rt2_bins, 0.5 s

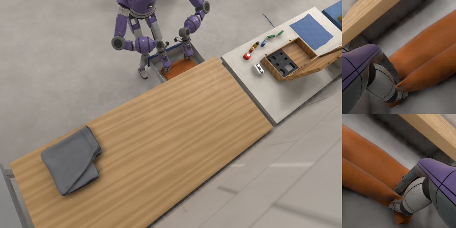R 460 -103 712, 4 0 -100, 100 0 4, 8, tips 17 34 125, 22 58 126, 4 57 125, -13 51 122. L 460 101 712, 4 -1 -100, -100 0 -4, 7, tips 15 -32 125, 16 -55 126, 4 -53 125, -13 -49 122. Base. Camera 1055 -626 1868, -20 27 -94, 55 82 12

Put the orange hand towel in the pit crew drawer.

0 128 128 131 128 128 128 184 126 93 138 129 156 133 128 147 132 127 151 129 128 129 132 128 128 128 189 126 163 138 128 100 135 127 104 132 127 102 130 128 128 128
